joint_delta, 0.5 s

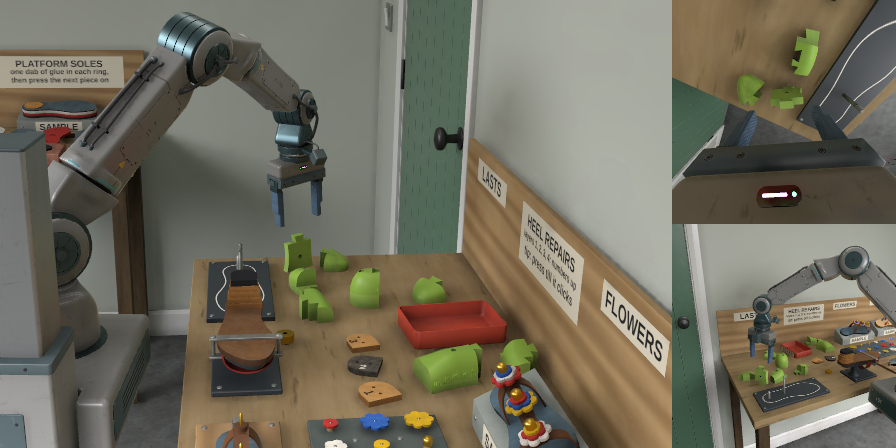R joints 53 41 24 84 -18 55 -63, 536 -364 131, 6 -4 -100, -61 79 -7, 80. Torso joints 484. Base. Camera -1253 -422 709, 95 -1 -32, 0 -100 2

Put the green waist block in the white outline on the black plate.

R805616756553741405203500 T501 B500500500
